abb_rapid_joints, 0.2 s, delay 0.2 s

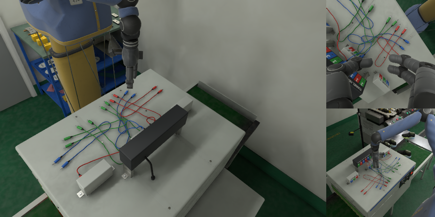R joints 125 31 -121 111 -71 20 30, 728 -169 224, 3 -5 -100, -70 71 -6, 36, tips 0 -30 159, 15 29 160, -15 29 160. Torso joints 933. Base. Camera 1302 -660 887, -41 54 -74, 73 68 9
MoveAbsJ [124.9,31.4,-121.3,111.0,-71.0,20.4,30.1], vmax, fine, tool0;
g_MoveTo 36.5;
Set_thumb [0.0,-30.4,158.8];
Set_index [15.2,28.6,160.2];
Set_middle [-15.2,28.7,159.6];
Set_torso [932.7];
Set_base [0.0,0.0,0.0];

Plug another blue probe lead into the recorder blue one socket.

MoveAbsJ [127.6,30.8,-118.3,123.5,-68.3,18.6,18.3], vmax, fine, tool0;
g_MoveTo 36.3;
Set_thumb [0.0,-30.8,159.3];
Set_index [15.2,29.4,159.8];
Set_middle [-15.2,28.8,159.5];
Set_base [0.2,0.0,0.0];
